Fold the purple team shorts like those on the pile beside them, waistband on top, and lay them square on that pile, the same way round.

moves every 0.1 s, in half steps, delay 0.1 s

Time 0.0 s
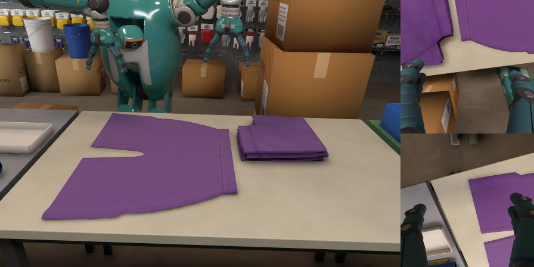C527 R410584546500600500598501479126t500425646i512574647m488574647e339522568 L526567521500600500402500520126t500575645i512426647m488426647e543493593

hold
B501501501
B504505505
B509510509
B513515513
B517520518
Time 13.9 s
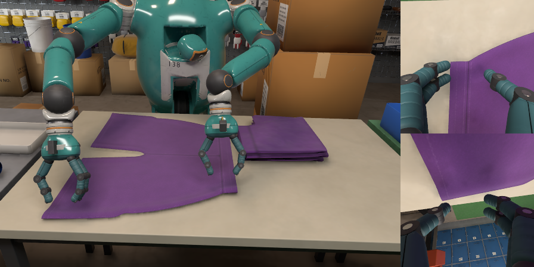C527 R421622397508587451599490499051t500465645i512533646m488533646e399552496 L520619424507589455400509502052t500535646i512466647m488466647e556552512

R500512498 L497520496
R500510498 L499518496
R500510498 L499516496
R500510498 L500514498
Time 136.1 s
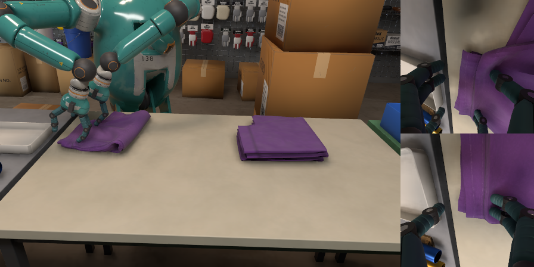C527 R391623482463593500593537499070t500456645i512543647m488543647e348534495 L395623513453588490588547499070t500544645i512457646m488457646e478533551

R486500501 L484502503
R488500502 L486502503t500499501
R490502502 L488502502
R492502502 L490502502
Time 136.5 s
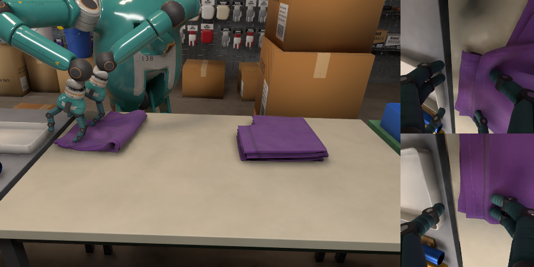C527 R387624483463593500593537499070t500456645i512543647m488543647e346532497 L392623514454588490588547499070t500544645i512457646m488457646e475534552

L494502501
R498500500
L498500500
hold
Rt500503500i500496500m500497500 L498500500t500497500i500503500m500503500
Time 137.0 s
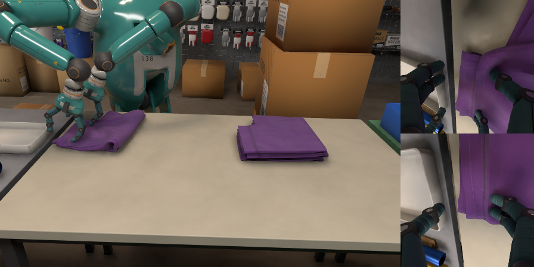C527 R386624483463593500593537499070t500456645i512543647m488543647e345532497 L391623514454588490588547499070t500544646i512457646m488457646e474534552

R500492500t500506500m500496500 L500492500t500494499i500504500m500504500
R500482500t500503500i500497500m500497500 L500482500t500497500i500503500m500502500
R500474500t500507499i500495499m500494499 L500474500t500493499i500505500m500505500
R502474500t500499500i500499500m500499500 L502472500t500501500i500501500m500500501
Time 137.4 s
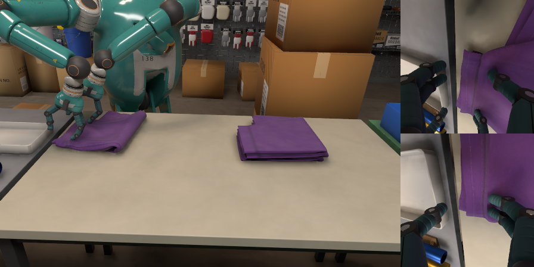C527 R386621483463593500593537499063t500460645i512540647m488540647e345531498 L390621514453588490588547499063t500540645i512460647m488460646e475532552

R502476500i500501500m500501500 L504474499i500499500
R504478499i500502500 L504480499500500498500m500498500
R506482499502502498500 L508484500499502494500
R510486500501502494500 L513486502500502492500
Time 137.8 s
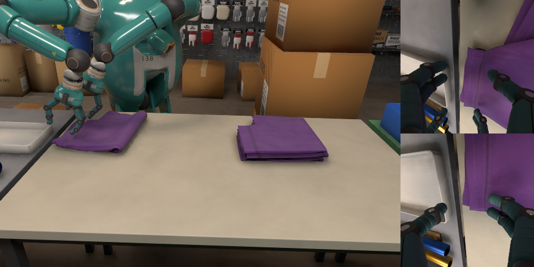C527 R387616483463593500593537499063t500459645i512540647m488539646e344529498 L391615514454588490589546499063t500541645i512460647m488460647e476528552

R516486499499502494500 L517488503500502492500
R520486498499502494500 L521488504500502492500
R526488499501502494500 L530490506500504492500
R532490498501504494500 L534490508500504492500
